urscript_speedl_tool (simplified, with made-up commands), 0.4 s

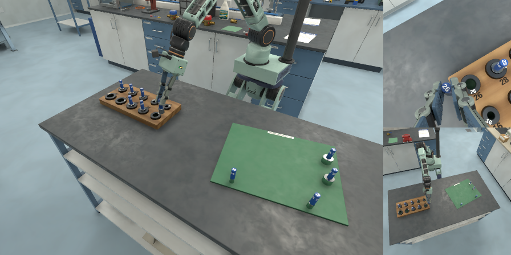R -128 472 726, -36 88 -30, -65 -1 76, 15. Base. Camera 617, 0 65 76, 100 1 0

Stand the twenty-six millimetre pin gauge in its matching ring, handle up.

speedl(in_tool([-0.011, 0.110, 0.038, 0.00, 0.00, 0.00]), a=5)
rq_move(255)
set_base([0.000, 0.000, 0.000])
